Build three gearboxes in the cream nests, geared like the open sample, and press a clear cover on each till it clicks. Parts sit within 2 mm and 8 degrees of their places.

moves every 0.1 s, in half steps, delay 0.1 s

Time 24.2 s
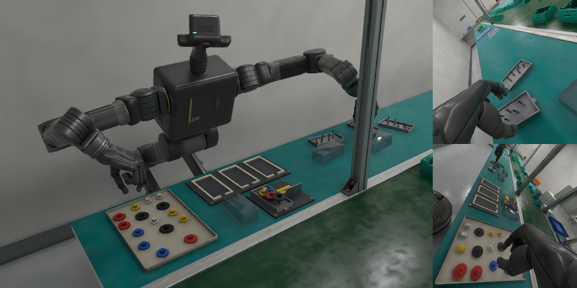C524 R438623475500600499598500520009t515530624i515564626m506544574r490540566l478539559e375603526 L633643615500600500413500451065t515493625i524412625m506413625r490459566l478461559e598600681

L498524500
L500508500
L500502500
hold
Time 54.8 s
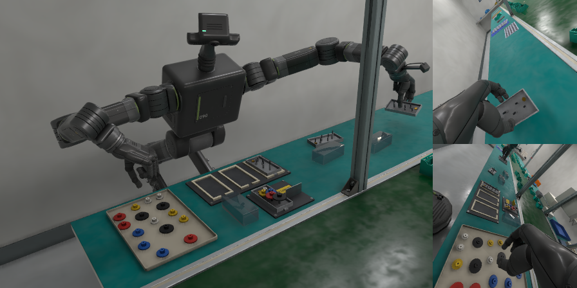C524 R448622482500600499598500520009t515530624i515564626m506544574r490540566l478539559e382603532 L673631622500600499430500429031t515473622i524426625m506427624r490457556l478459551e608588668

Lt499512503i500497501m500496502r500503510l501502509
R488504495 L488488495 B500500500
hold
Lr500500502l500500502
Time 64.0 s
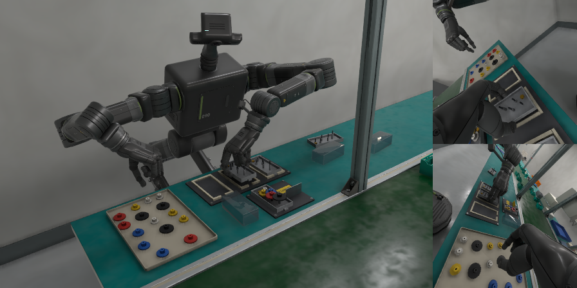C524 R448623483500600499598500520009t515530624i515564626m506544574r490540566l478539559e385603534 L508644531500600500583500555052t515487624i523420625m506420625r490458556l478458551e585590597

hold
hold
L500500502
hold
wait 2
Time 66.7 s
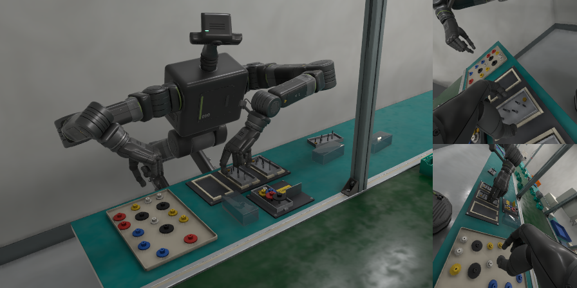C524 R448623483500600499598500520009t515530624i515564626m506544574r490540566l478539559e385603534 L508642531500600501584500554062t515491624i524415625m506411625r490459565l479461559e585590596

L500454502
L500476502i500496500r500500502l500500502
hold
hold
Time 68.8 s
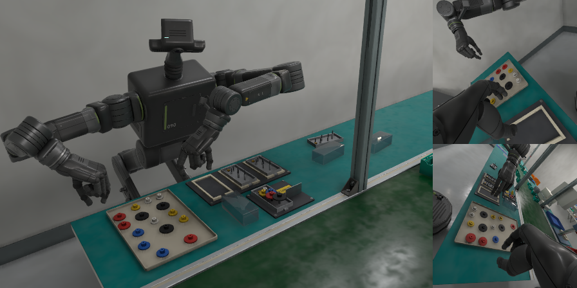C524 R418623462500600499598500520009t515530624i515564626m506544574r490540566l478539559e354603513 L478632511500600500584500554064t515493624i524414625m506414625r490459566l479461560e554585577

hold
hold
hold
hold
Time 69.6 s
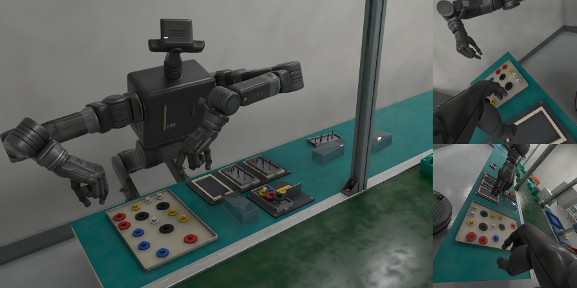C524 R417623462500600499598500520009t515530624i515564626m506544574r490540566l478539559e354603513 L478632511500600500584500555064t515493624i524414625m506414625r490459566l479461560e554585578

L587500561500470500500e564478583
L594500565500466500500
L592500566500466500500
L592500566500466500500
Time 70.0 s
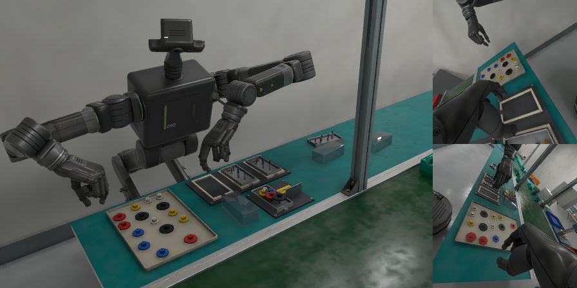C524 R417623462500600499598500520009t515530624i515564626m506544574r490540566l478539559e354603513 L494632523500600500570500571064t515493624i524414625m506414625r490459566l479461560e567581595

L595500567500466500500e545498606
L592500566502466500500
L594498565502466500500
L595500567501466498500
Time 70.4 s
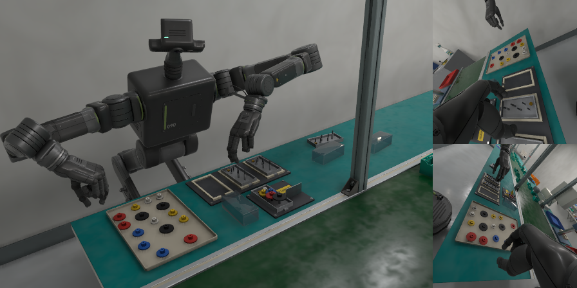C524 R417623462500600499598500520009t515530624i515564626m506544574r490540566l478539559e354603513 L513633537499600500550501587064t515493624i524414625m506414625r490459566l479461560e577581618

L595500567500466498500e515522610
L594500565500466500500e509528611
L594500565500466500500e499532605
L592502566502466500500
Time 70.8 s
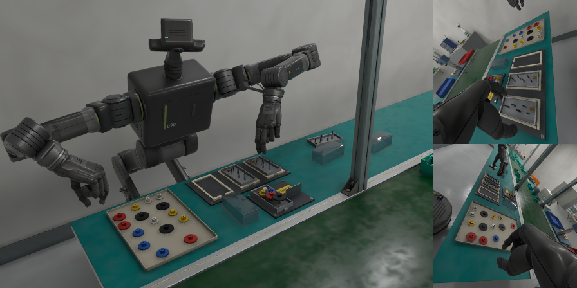C524 R417623462500600499598500520009t515530624i515564626m506544574r490540566l478539559e354603513 L533633551500600499527501596064t515493624i524414625m506414625r490459566l479461560e580586642

L594500565502464500500t500501500m500499500
L592498566501466498500
L594498565500466498500
L594500565500466500500
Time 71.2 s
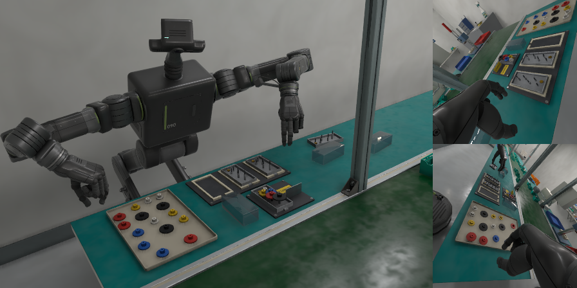C524 R417623462500600499598500520009t515530624i515564626m506544574r490540566l478539559e354603513 L553633564500600500502500600065t515493624i524414625m506413625r490459566l479461560e578596663

L596500565502464500500
L595500567501464498500
L592502564500468498500i500499500
L585506559500474500500
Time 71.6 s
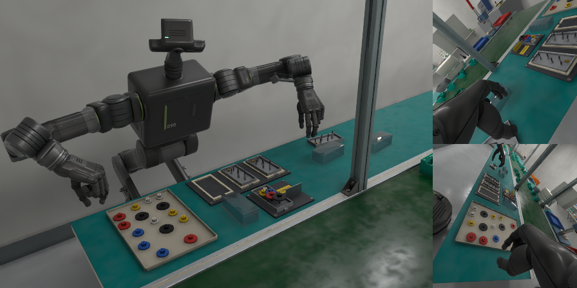C524 R417623462500600499598500520009t515530624i515564626m506544574r490540566l478539559e354603513 L572634578500600500476500597065t515493624i524414625m506413625r490459566l479461560e571605678

L572508550502482500500
L553510539e484520520
L533510525e488518509
L515508513
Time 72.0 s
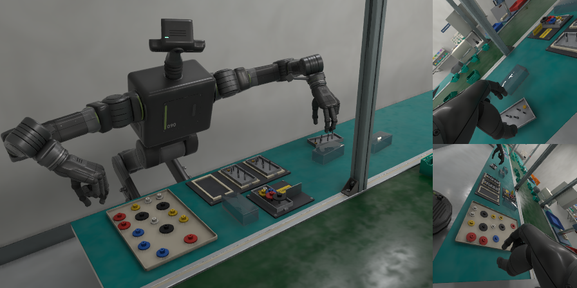C524 R417623462500600499598500520009t515530624i515564626m506544574r490540566l478539559e354603513 L587636589500600500463500593066t515494624i524413625m506413625r490459566l479461560e566610685

L505500503
hold
hold
hold
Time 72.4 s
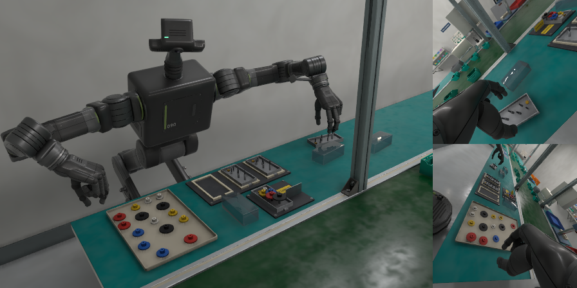C524 R417623462500600499598500520009t515530624i515564626m506544574r490540566l478539559e354603513 L589637590500600500463500593066t515494624i524413625m506413625r490459566l479461560e565611686

hold
L499498502
hold
hold
L498500500
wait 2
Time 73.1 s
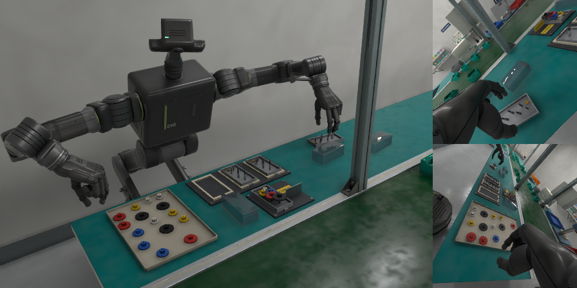C524 R417623462500600499598500520009t515530624i515564626m506544574r490540566l478539559e354603513 L589637590500600500463500593066t515494624i524413625m506413625r490459566l479461560e565611686

hold
L502510501
L506526501
L506544501498498500500
L504552501
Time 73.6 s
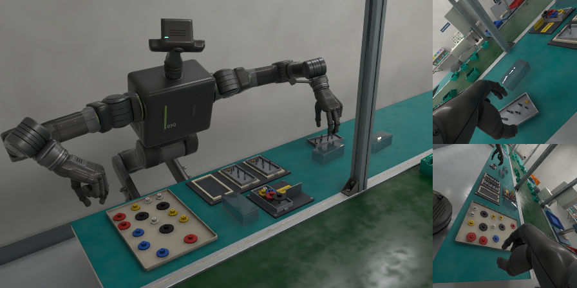C524 R417623462500600499598500520009t515530624i515564626m506544574r490540566l478539559e354603513 L590640590500600500464500593066t515494624i524413625m506413625r490459566l479461560e565612687

L500544502
L500526500
L498510500
hold
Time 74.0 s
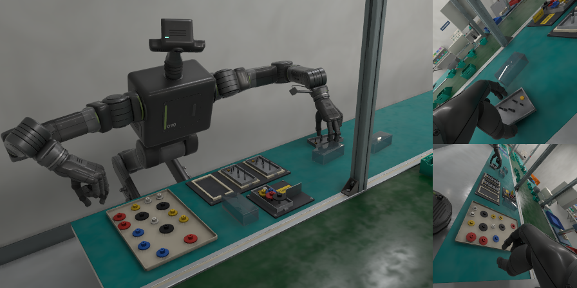C524 R417623462500600499598500520009t515530624i515564626m506544574r490540566l478539559e354603513 L591649590500600500463500593066t515494624i524413625m506413625r490459566l479461560e564612688

hold
L500498502t500497500i500503500m500503500
Lt500492500i500509500m500508500
Lt500488500i500512500m500512500
Lt500498500i500501500m500501500
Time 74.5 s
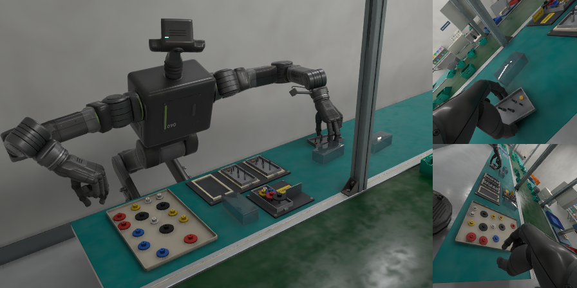C524 R417623462500600499598500520009t515530624i515564626m506544574r490540566l478539559e354603513 L591649590500600500463500593060t515491624i524416625m506416625r490459566l479461560e564612688

Lt501493500i500501500m500501500r500500499l500500499
Lt501484498i499504499m500504498r500500497l500500497
L500496502t502479497i499509499m499509498l501500497
L500484502t501481497i499510499r500500497
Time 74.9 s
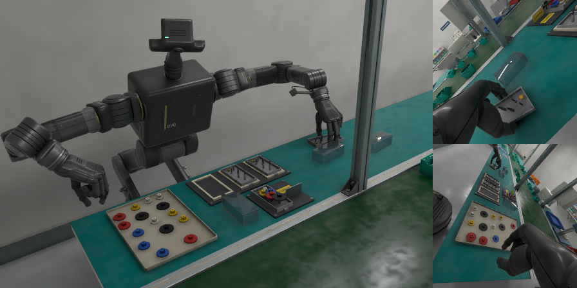C524 R417623462500600499598500520009t515530624i515564626m506544574r490540566l478539559e354603513 L591649590500600500463500593054t515487625i524418625m507418625r490459565l479461559e564612688

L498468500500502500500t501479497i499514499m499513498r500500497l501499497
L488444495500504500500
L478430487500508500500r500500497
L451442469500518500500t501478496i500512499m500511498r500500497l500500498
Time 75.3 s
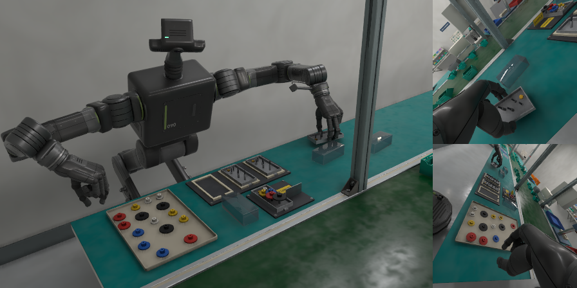C524 R417623462500600499598500520009t515530624i515564626m506544574r490540566l478539559e354603513 L590643590500600500464500593052t515487625i523419625m506419625r490460561l479460555e565611687

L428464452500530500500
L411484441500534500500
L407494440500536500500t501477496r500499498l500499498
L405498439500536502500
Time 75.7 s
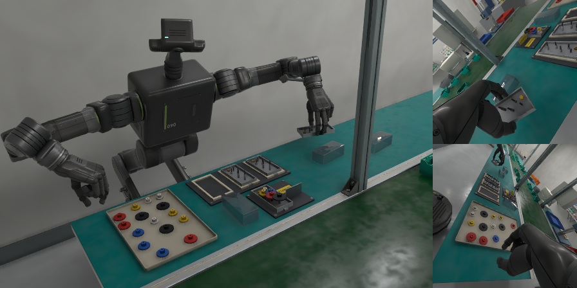C524 R417623462500600499598500520009t515530624i515564626m506544574r490540566l478539559e354603513 L577635580500600500481500598052t515487624i524420626m506420625r490460559l479460553e570606680

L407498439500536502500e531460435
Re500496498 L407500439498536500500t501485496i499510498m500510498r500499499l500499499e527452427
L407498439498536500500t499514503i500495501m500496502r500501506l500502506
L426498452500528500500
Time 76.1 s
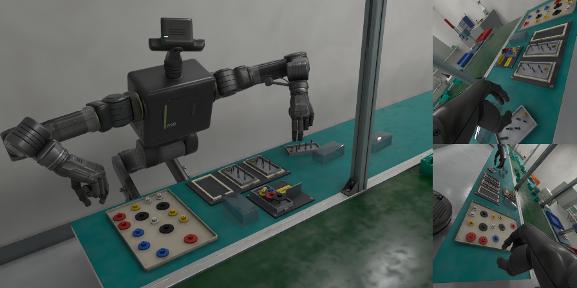C524 R417623462500600499598500520009t515530624i515564626m506544574r490540566l478539559e354602513 L557635566500600500508500600018t516464621i523432624m506431623r490459557l478459551e576598666

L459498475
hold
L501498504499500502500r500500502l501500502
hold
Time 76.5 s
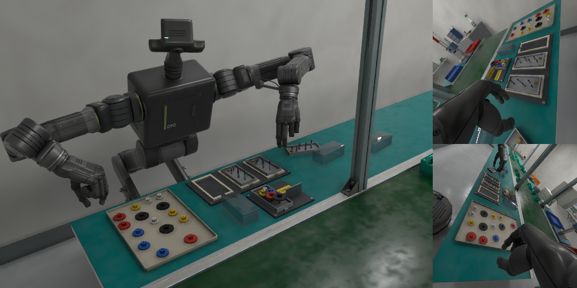C524 R417623462500600499598500520009t515530624i515564626m506544574r490540566l478539559e354602513 L547635560500600500520499598039t515480624i523426626m506426625r490460563l478461557e579593657

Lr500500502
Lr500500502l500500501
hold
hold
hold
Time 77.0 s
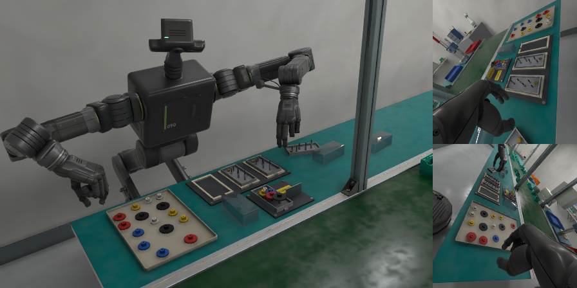C524 R417623462500600499598500520009t515530624i515564626m506544574r490540566l478539559e354602513 L547635560499600500520500598040t515481624i523426626m506426625r490460566l479461559e579593657

hold
L508496508500492500500t500503500i500497500m500497500
L521494518500484498500
L534494529500474498500t500508500i500492500m500492500
L544494535500468500500t500511500i500489500m500489500
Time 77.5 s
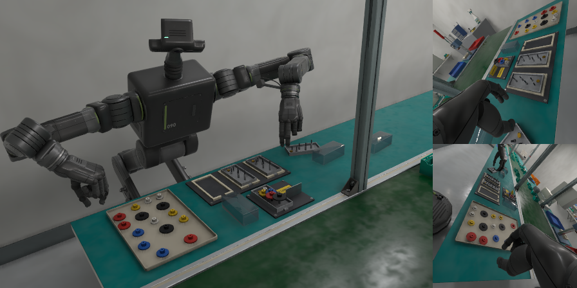C524 R417623462500600499598500520009t515530624i515564626m506544574r490540566l478539559e354602513 L550634562500600500513500599045t515483624i523423626m506423625r490460566l479461559e578594659

L548496536500466500500
L548498538500466500500
L546504538500474498500
L546508538500484498500
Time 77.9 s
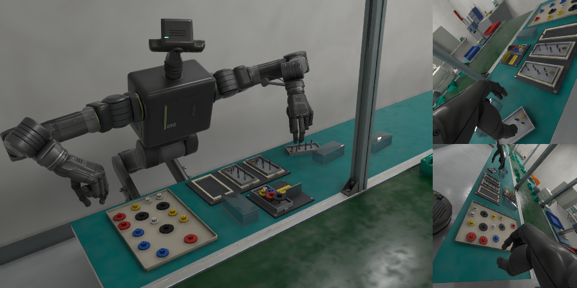C524 R417623462500600499598500520009t515530624i515564626m506544574r490540566l478539559e354602513 L560634570500600500488500599065t515493624i523413626m506413625r490460566l479461559e576599668

L538512530
L526510520
L511506510
L503502503
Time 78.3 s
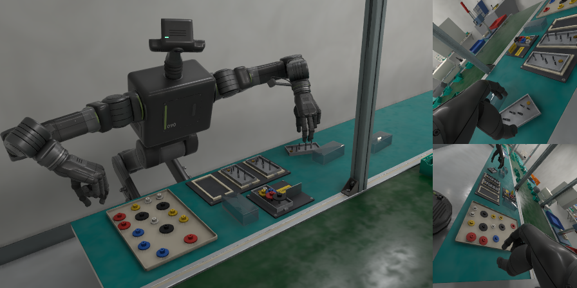C524 R417623462500600499598500520009t515530624i515564626m506544574r490540566l478539559e354602513 L567637575500600500484500599066t515494624i523413626m506413625r490460566l479461559e573603675

hold
hold
hold
L500514500500498502500
L500530500
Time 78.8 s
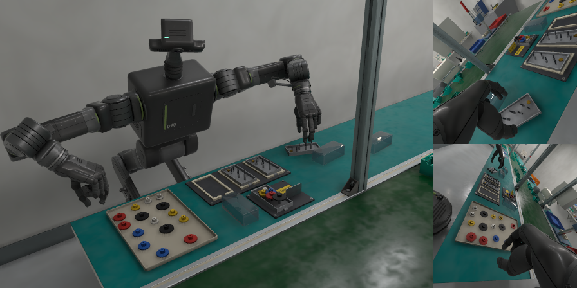C524 R417623462500600499598500520009t515530624i515564626m506544574r490540566l478539559e354602513 L567637575500600500484500599066t515494624i523413626m506413625r490460566l479461559e572604676

L502546500
L500552500
L500544500
L500526502
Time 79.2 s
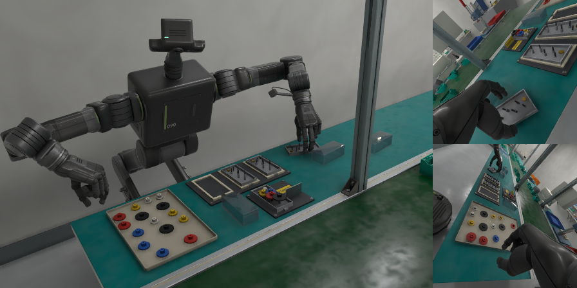C524 R417623462500600499598500520009t515530624i515564626m506544574r490540566l478539559e354602513 L567647574499600500483500599066t515494624i523413626m506413625r490460566l479461559e572605676

L500510502
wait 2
Lt500496500i500502500m500503500
Lt500490500i500508500m500508500
Lt500488500i500511500m500512500
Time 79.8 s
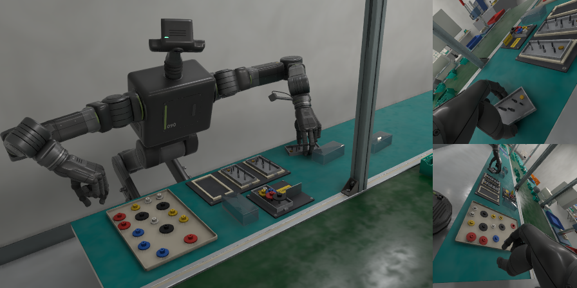C524 R417623462500600499598500520009t515530624i515564626m506544574r490540566l478539559e354602513 L567650574500600500483500599065t515493624i523413626m506413625r490460566l479461559e572605677

Lt500499500i500507500m500507500
Lt501494500i500501500m500501500r500500499
Lt501484498i500503499m500504498r500500497l500500498
Lt502475496i499506499m500507497l501500497
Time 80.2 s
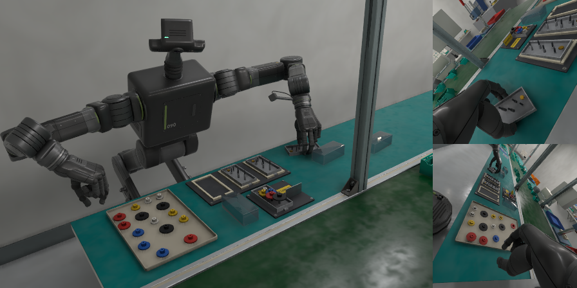C524 R417623462500600499598500520009t515530624i515564626m506544574r490540566l478539559e354602513 L567650574500600500483500599055t515490624i524420626m506420626r490460566l479461559e572605677

Li499508499m500509497r500500497
L499496502t501478497i499512499m500513498r500500497l501499497
L499486502m500513498
L498470500r500500497l500500498
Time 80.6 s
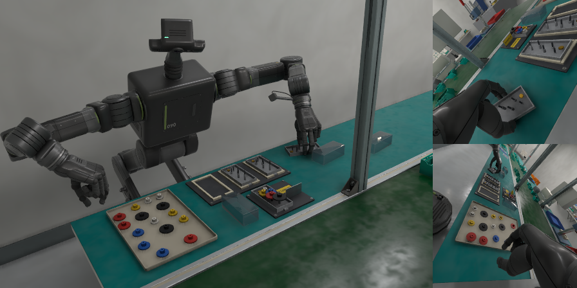C524 R417623462500600499598500520009t515530624i515564626m506544574r490540566l478539559e354602513 L567650574500600500483500599053t515486624i523418625m506418625r491460563l479461556e572605677

L493446496500504500500t501478496r500500497l500500498
L483428488500510500500
L456440472500520500500t501477496r499499497l500499498
Re501500498 L431462455500530500500e524454438
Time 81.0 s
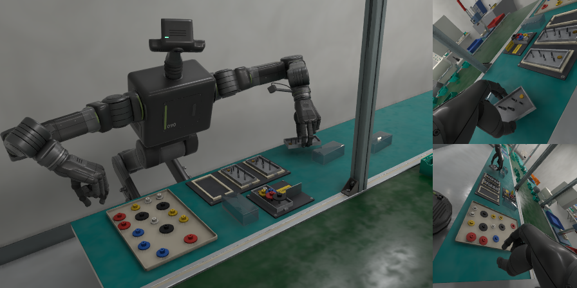C524 R417623462500600499598500520009t515530624i515564626m506544574r490540566l478539559e354602513 L566640573500600500486500599053t515486625i524419625m506419625r491460559l479460554e573603674

L414484445500536500500
L411492440500538500500r500499499l500499499
L407500440500538500500
L409498438500538500500e512458398
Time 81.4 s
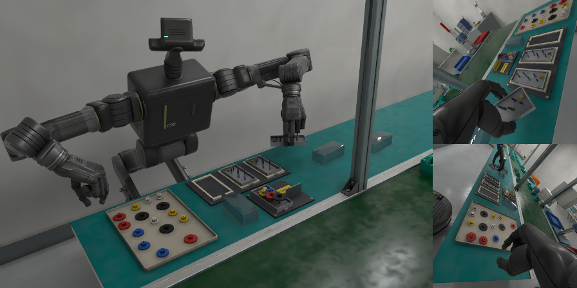C524 R417623462500600499598500520009t515530624i515564626m506544574r490540566l478539559e354602513 L550635562500600501510499599052t515486625i524419625m506419625r490459557l478459552e578594660

L411498441500536500500r500499499l500499499e506460400
L411498441498536500500e497464394
L410498442499538502500e492472393
L410498442499538502500e485478390
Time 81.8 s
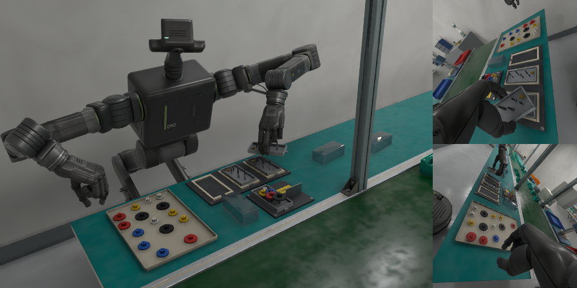C524 R417623462500600499598500520009t515530624i515564626m506544574r490540566l478539559e354603513 L531635548501600501537499593052t515486625i524419625m506419625r490458556l478458551e580585638

L411498441498536500500e477486388
L411498440498538500500e470494386
L411498440498538500500e465502389
L411498441499536502500e457506393
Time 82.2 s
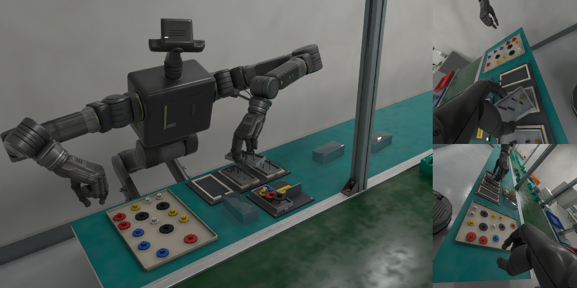C524 R417623462500600499598500520009t515530624i515564626m506544574r490540566l478539559e354603513 L512635535501600501561499579052t515486625i524419625m506419625r490458556l478458551e576582614

L412498443499536502500e452510398
L419502446500534500500
L434518457500526500500
L454534470498514500500
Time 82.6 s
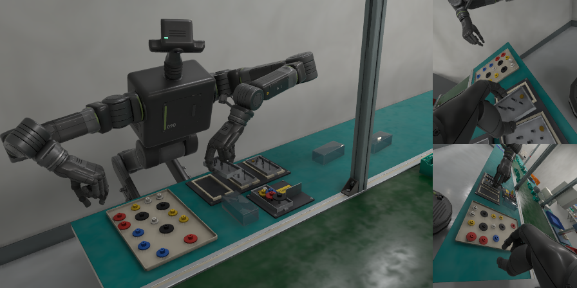C524 R417623462500600499598500520009t515530624i515564626m506544574r490540566l478539559e354603513 L494636522500600501580499561052t515486625i524419625m506419625r490458556l478458551e566583592

L474538486
L488530495498502500500
L496516501
L500506502
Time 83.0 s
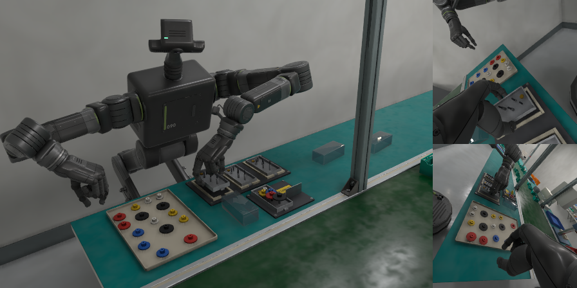C524 R417623462500600499598500520009t515530624i515564626m506544574r490540566l478539559e354603513 L487643517500600501584499555052t515486625i524419625m506419625r490458556l478458551e562588584

hold
hold
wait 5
L503498503
L503500503
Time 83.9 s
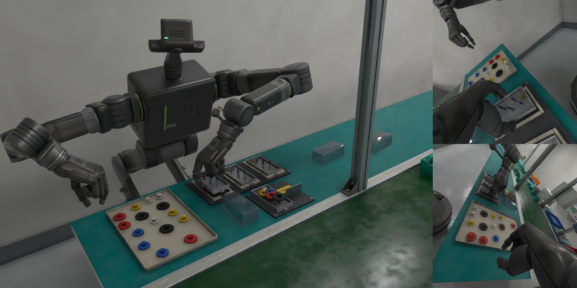C524 R417623462500600499598500520009t515530624i515564626m506544574r490540566l478539559e354603513 L487644517500600500584499555052t515486625i524419625m506419625r490458556l478458551e562589584

hold
L499500502
hold
hold
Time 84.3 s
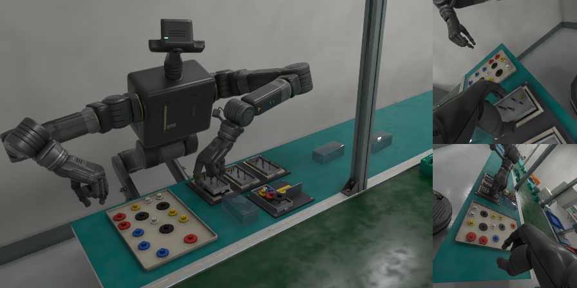C524 R417623462500600499598500520009t515530624i515564626m506544574r490540566l478539559e354603513 L487644517500600500584499555052t515486625i524419625m506419625r490458556l478458551e562589585

L500502502
L501506504
L499510504e495498495
L499512504500498498500e495498495
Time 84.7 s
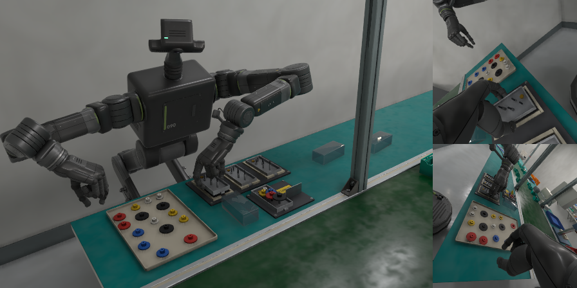C524 R417623462500600499598500520009t515530624i515564626m506544574r490540566l478539559e354603513 L487645517500600500584499555052t515486625i524419625m506419625r490458556l478458551e562590584

L499508504e497502497
L501506504500500500500t501483497i500508499m500509498r500499500e500504498
Lt500494500i500503500m500503500e500504498
L500506502502500500500t500501500i500499500m500499500r500501500
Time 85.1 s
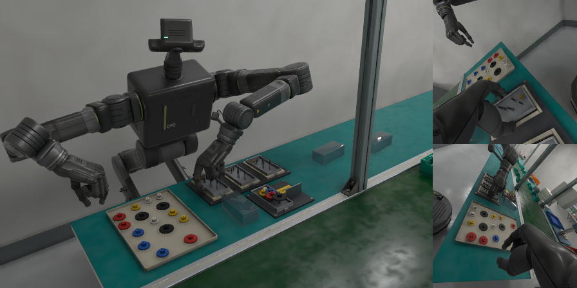C524 R417623462500600499598500520009t515530624i515564626m506544574r490540566l478539559e354603513 L487647517501600500583499555053t515487624i524419625m506419625r490458556l478458551e562589584

Lt500501500i500498500m500498500r500501500
Lt500501500i500497500m500497501
L503504503t500501500i500497500m500496501
Lt500504500i500494500m500493501r500500501l500501501
